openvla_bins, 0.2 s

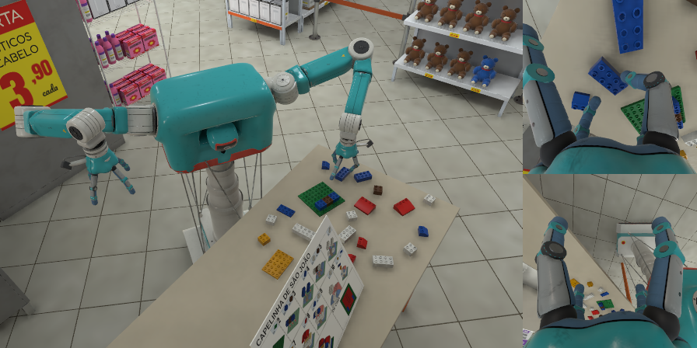R -435 29 1149, 3 71 70, 40 -65 64, 126, tips 0 -73 123, 72 0 123, 0 72 123, -72 0 123. L 328 -29 1566, 4 72 70, 77 42 -48, 43, tips 0 28 123, 96 0 109, 0 -28 123, -93 0 112. Base. Camera 1137, -3 -71 -70

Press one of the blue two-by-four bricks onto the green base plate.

128 128 128 128 128 128 255 128 128 128 128 128 128 128 128 128 128 128 128 128 128 128 127 127 127 88 128 128 128 128 128 128 128 128 128 128 128 128 128 128 128
